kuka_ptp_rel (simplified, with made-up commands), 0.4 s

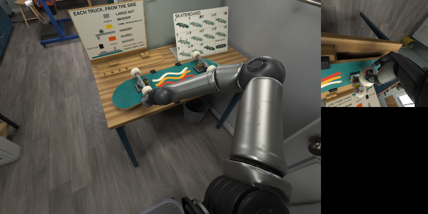R joints 117 48 35 107 38 25 144, 586 -190 103, 88 -30 -36, -4 72 -69, 14, tips 13 20 105, 13 58 106, 6 36 61, -8 34 55. Torso joints 790. Base. Head -25 52. Camera 119 -34 636, 56 -26 -79, -42 -91 0

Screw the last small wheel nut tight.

PTP_REL {A1 -6.31, A2 -25.38, A3 -6.32, A4 -6.46, A5 4.39, A6 31.95, A7 -9.64}
GRIP(14.3)
